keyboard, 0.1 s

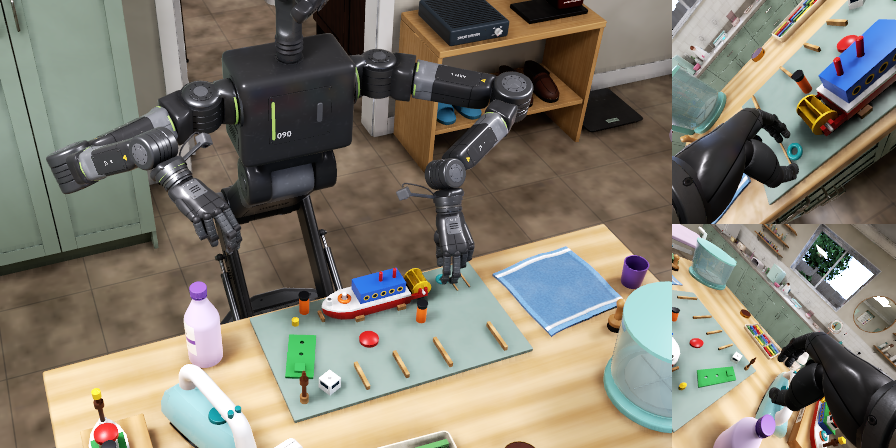R -204 1126 1305, 25 94 -23, 69 -34 -64, 42, tips 15 18 125, 24 75 125, 7 75 125, -10 40 66, -22 39 59. L 265 1388 1520, -1 100 0, -22 0 98, 43, tips 15 -18 124, 24 -76 125, 6 -76 125, -10 -40 67, -21 -39 60. Base. Camera 1429, 1 64 77, 100 -1 0

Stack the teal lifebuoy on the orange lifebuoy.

L> a1 f2
